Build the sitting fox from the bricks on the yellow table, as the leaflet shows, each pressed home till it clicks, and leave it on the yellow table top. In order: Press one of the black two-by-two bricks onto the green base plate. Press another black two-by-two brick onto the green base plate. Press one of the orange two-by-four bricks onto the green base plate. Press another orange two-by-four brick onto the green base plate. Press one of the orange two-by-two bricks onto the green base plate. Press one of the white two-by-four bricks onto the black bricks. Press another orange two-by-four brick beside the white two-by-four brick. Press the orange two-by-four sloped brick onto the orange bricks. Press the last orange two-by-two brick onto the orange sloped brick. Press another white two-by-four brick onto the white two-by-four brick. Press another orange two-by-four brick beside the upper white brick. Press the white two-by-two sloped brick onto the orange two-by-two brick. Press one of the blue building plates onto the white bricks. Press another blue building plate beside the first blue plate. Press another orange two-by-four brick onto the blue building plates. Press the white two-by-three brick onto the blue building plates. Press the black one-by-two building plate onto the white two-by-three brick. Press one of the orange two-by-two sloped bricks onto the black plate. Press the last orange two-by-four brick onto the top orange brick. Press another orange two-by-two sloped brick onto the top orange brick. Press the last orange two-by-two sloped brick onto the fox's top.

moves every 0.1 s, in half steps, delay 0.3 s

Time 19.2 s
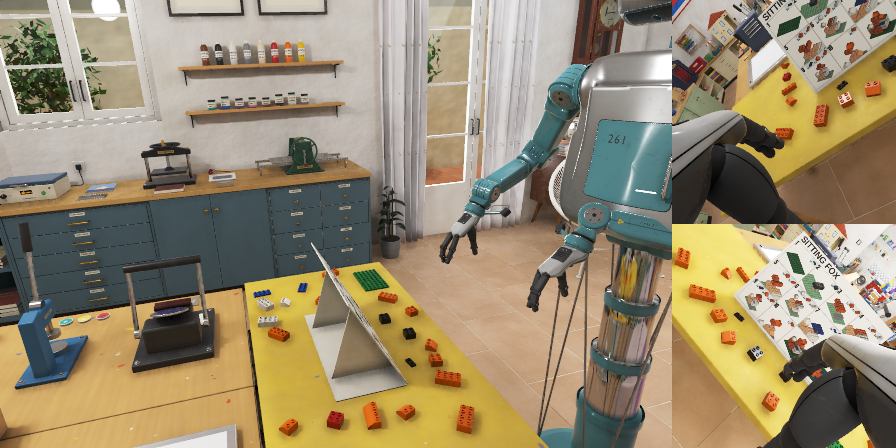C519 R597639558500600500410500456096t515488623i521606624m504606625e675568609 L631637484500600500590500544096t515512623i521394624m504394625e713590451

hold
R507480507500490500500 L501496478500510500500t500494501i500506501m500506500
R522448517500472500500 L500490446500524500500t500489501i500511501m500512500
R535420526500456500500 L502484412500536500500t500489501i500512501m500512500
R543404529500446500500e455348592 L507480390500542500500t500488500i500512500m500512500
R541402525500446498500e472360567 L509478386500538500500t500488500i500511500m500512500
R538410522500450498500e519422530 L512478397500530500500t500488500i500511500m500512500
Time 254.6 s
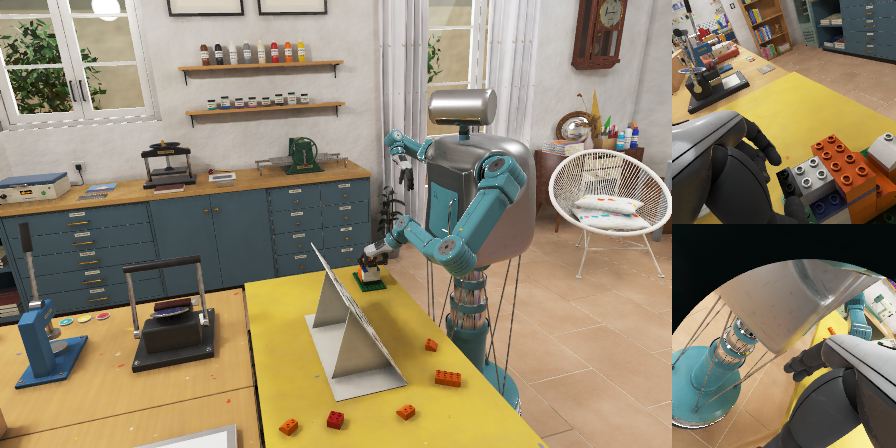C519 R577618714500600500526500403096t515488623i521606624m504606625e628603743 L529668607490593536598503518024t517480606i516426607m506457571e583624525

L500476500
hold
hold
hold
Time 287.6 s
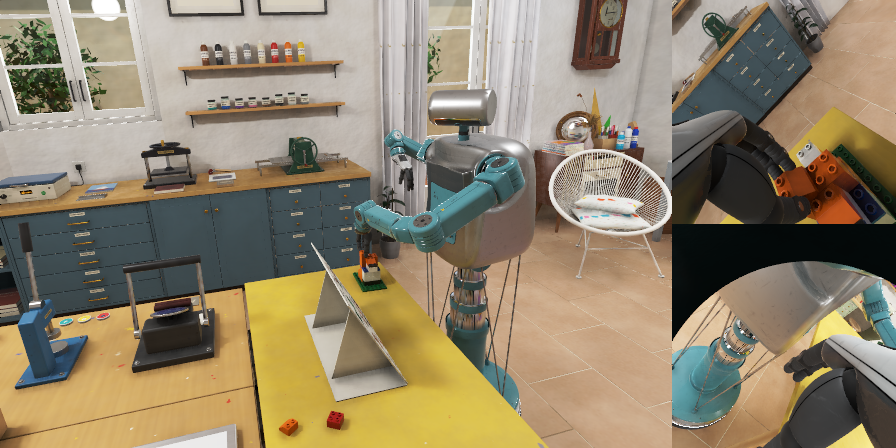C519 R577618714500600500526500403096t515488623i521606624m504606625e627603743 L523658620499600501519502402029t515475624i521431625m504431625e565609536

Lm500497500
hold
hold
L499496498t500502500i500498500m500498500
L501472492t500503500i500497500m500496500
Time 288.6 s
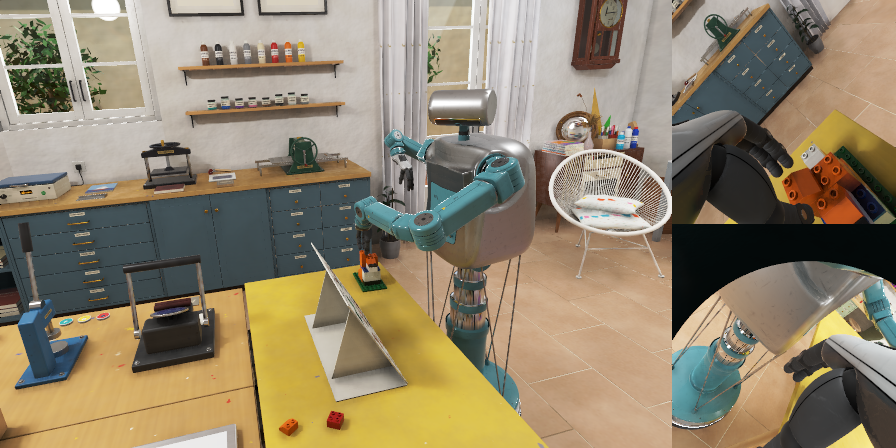C519 R577618714500600500526500403096t515488623i521606624m504606625e627603743 L524652617499600502519502402043t515482624i521424626m504424625e566606530

L545488380
L545488380
L545490380
L546488377
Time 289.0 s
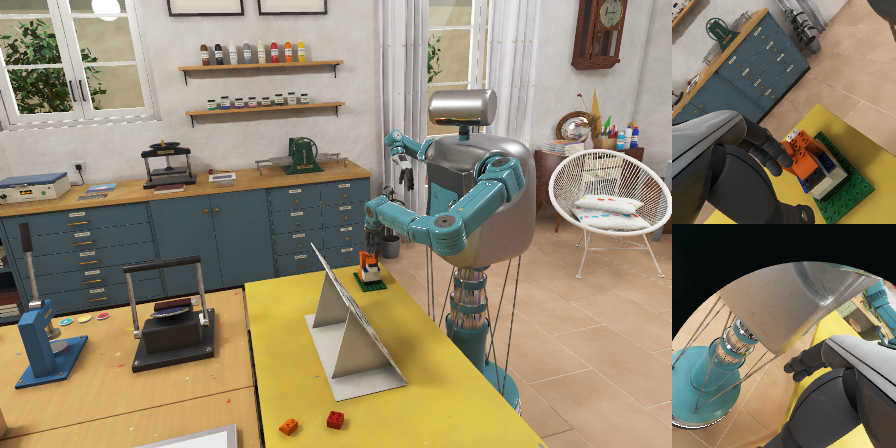C519 R577618714500600500526500403096t515488623i521606624m504606625e627603743 L533648593498600501518501402044t515483624i521424626m504423625e581603509

L544488378499502498500
L544488378e591462453
L542488380e590458461
L541486378
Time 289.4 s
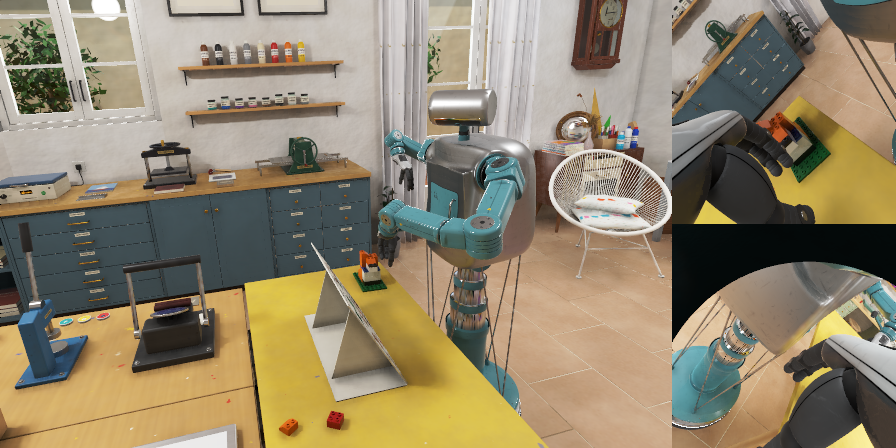C519 R577618714500600500526500403096t515488623i521606624m504606625e627603743 L544645565498600501518501402044t515483624i521424626m504423625e601598495

L541488378
L541488378498502497500
L540488379
L538486380
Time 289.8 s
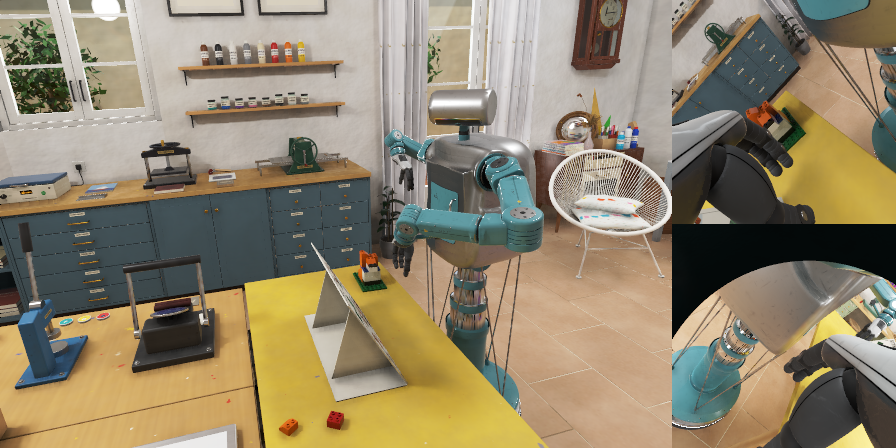C519 R577618714500600500526500403096t515488623i521606624m504606625e628603743 L552643542499600501518501402044t515483624i521424626m504423625e620589488

L540486379
L538486377
L537486379
L537484379
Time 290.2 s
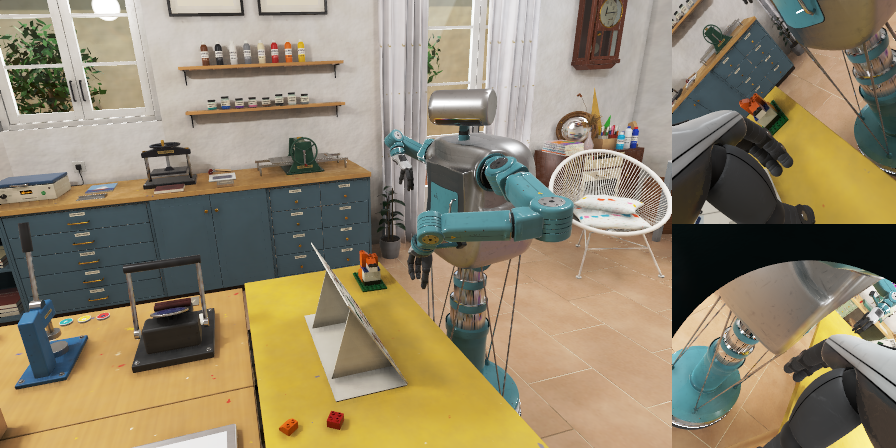C519 R577618714500600500526500403096t515488623i521606624m504606625e628603743 L560640517499600500517500401044t515483624i521424626m504423625e631583487

L537480379
L535476380
L532472382
L530472386
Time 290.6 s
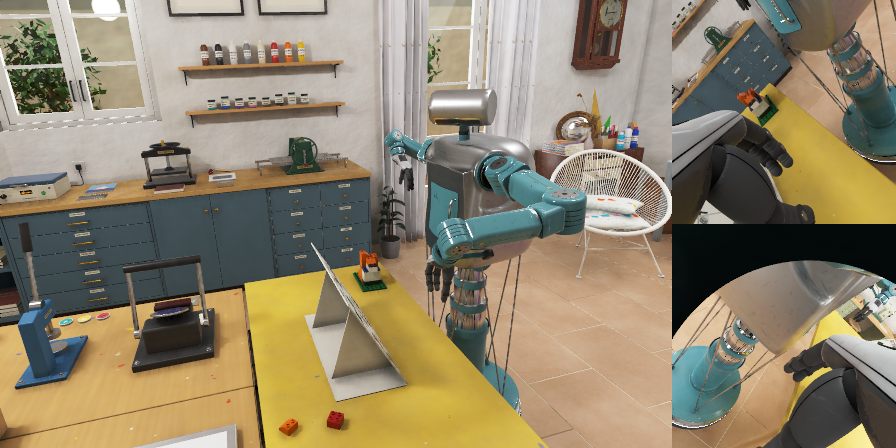C519 R577618714500600500526500403096t515488623i521606624m504606625e627603743 L568636491499600500517500401044t515483624i521424626m504423625e635581487

L525476404e447502498
L518482429
L508488463
L501498487
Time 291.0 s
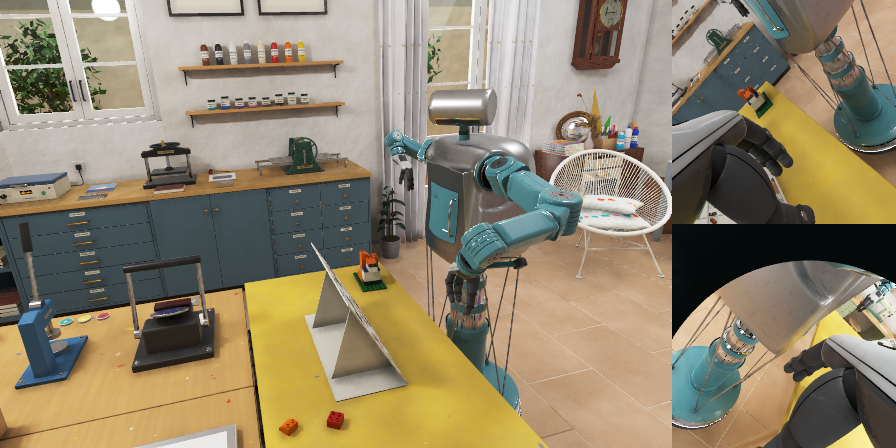C519 R577618714500600500526500403096t515488623i521606624m504606625e627603743 L575630467499600501517501401044t515483624i521424626m504423625e627582487

hold
hold
L498500501
hold
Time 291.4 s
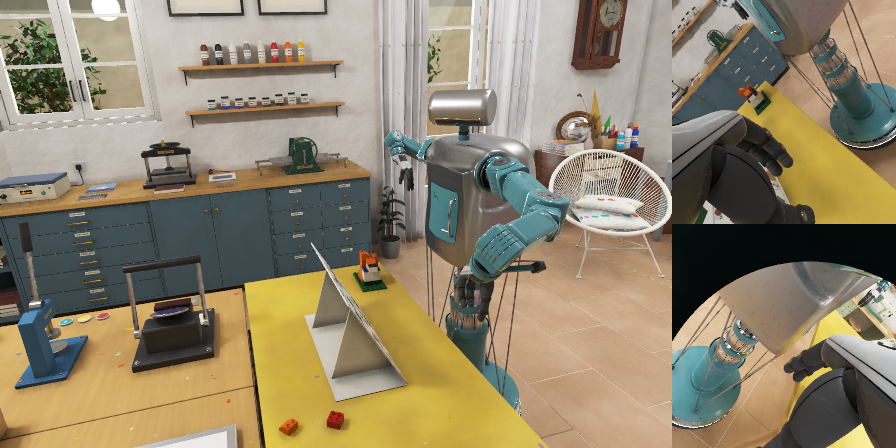C519 R577618714500600500526500403096t515488623i521606624m504606625e627603743 L577628460499600500517500401044t515483624i521424626m504423625e623582487

hold
B500503497
B501512488
B503526474
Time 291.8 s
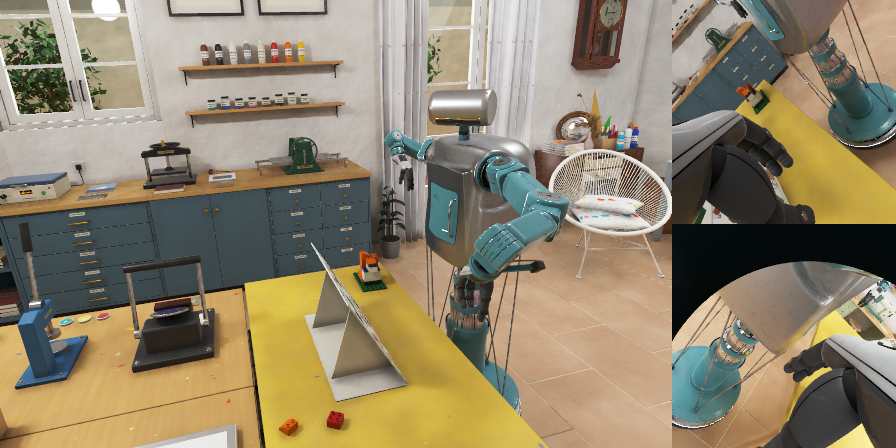C519 R577618714500600500526500403096t515488623i521606624m504606625e627603743 L577628460500600499517499401044t515483624i521424626m504423625e623582487

B506539462
B508549452
B509556445
B509560440
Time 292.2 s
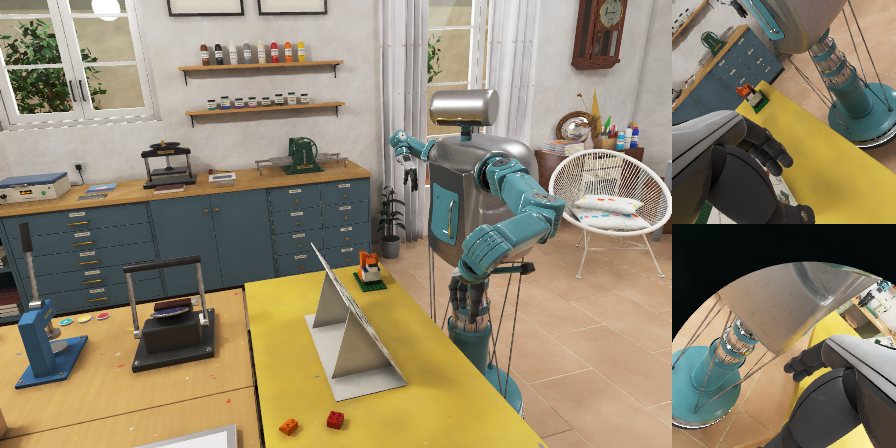C519 R585618708500600499519500402096t515488623i521606624m504606625e637603733 L567628454500600499510499401044t515483624i521424626m504423625e615582478

B509560440
B509557443
B508551449
B506542458
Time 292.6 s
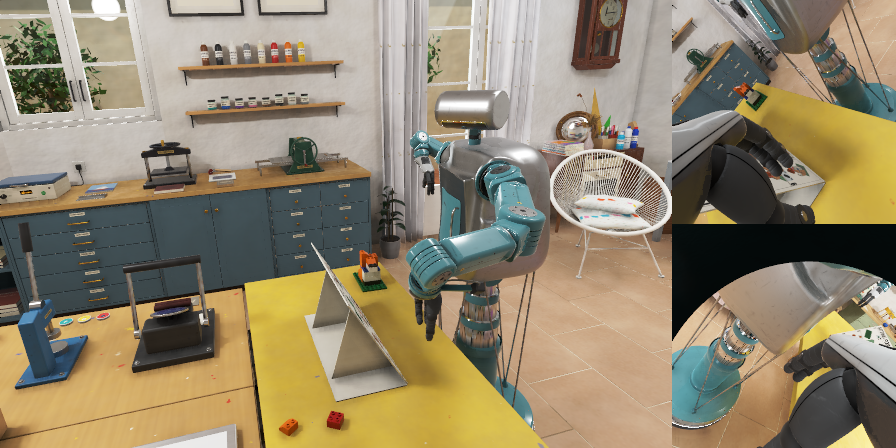C519 R602618687499600500501500400096t515488623i521606624m504606625e658603703 L540629441500600499492499400044t515483624i521424626m504423625e591582456

B504531469
B502518482
B500508492
B497509490
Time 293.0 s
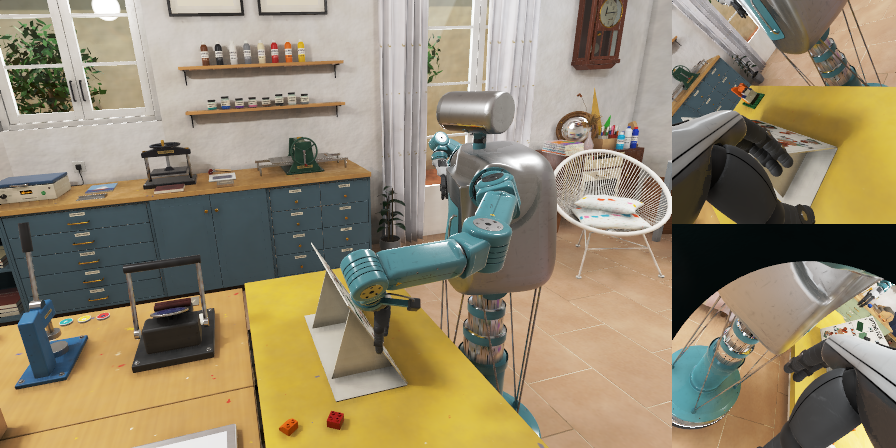C519 R612618671499600500488500401096t515488623i521606624m504606625e670603679 L518629435500600500479500402044t515483624i521424626m504423625e571582443

B494520479
B491535465
B488547454
B487555447
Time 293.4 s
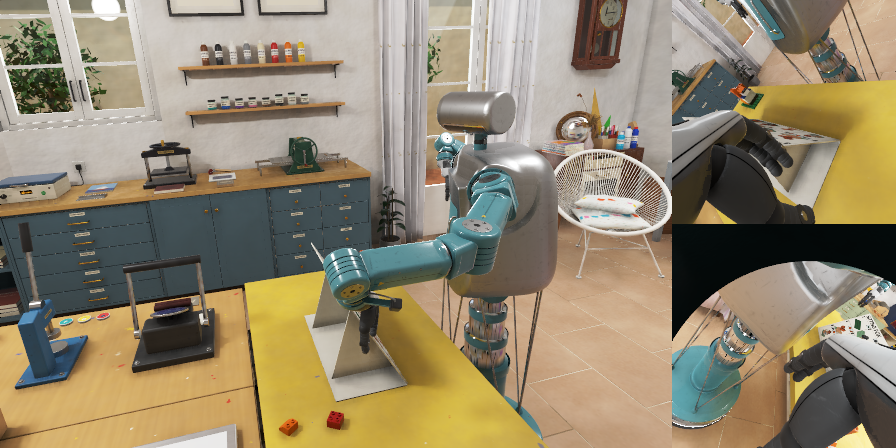C519 R616618667500600499484499401096t515488623i521606624m504606625e675603672 L513628435500600499475499403044t515483624i521424626m504423625e566582440

B486559442
B486560441
B486557443
B488552448
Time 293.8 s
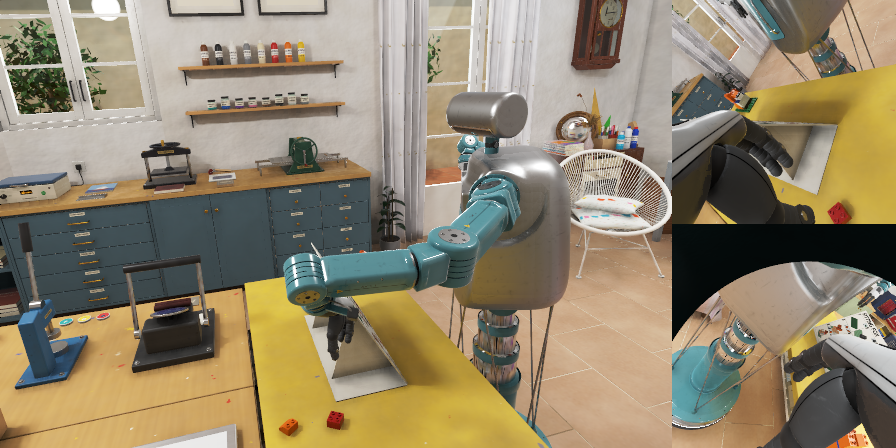C519 R634618643499600500469500405096t515488623i521606624m504606625e692603639 L495628430500600499460499408044t515483624i521424626m504423625e548582427

B489544455
B492533466
B495521479
L501498504500500500500 B498508491
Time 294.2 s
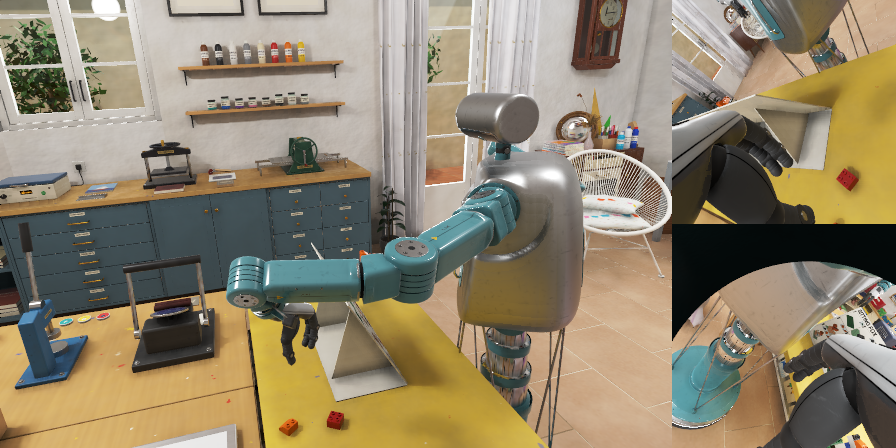C519 R647618616499600500454500411096t515488623i521606624m504606625e704603604 L476629428500600500446500416044t515483624i521424626m504423625e529582417

hold
hold
hold
hold
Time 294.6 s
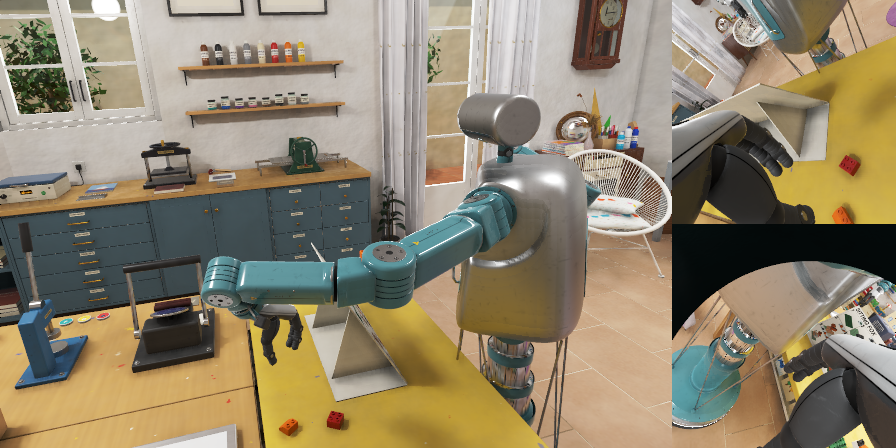C519 R650618610499600500450500413096t515488623i521606624m504606625e706603595 L472629429500600500443500418044t515483624i521424626m504423625e523582416

hold
hold
hold
R500508500e500506500 L500508500e500512500
